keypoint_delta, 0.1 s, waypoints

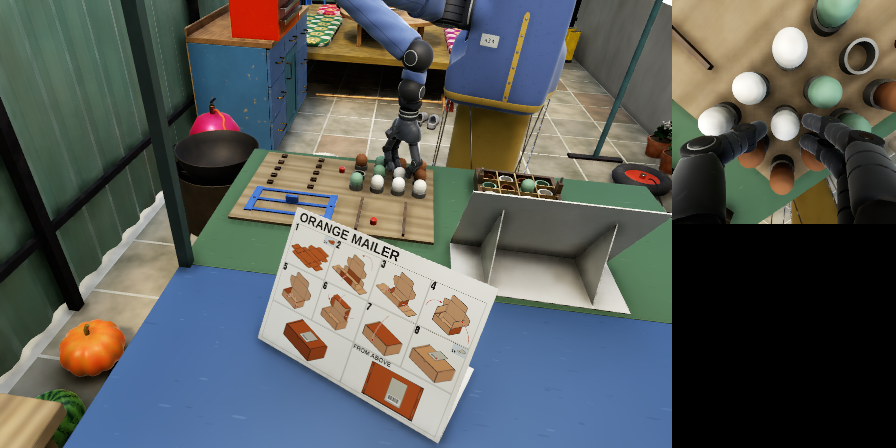R 240 723 1322, 0 100 0, -57 0 82, 44, tips 0 -33 176, 15 33 178, -15 33 178. Base. Camera 1604, 2 59 81, 100 -3 0

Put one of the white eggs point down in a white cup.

R500500500495499507505499493t500505500i500495500m500495500 B500501500
